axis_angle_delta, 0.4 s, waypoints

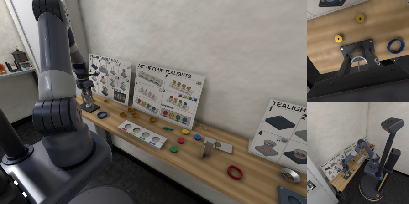R 375 354 79, -1 -1 -100, 4 -100 1, 45. Base. Camera -91 -452 535, 73 46 -51, 54 -84 1

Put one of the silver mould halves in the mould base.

position: 0.0 0.0 -0.3; rotation: 0.55 -0.53 -0.64 0.1; gripper: 3.5
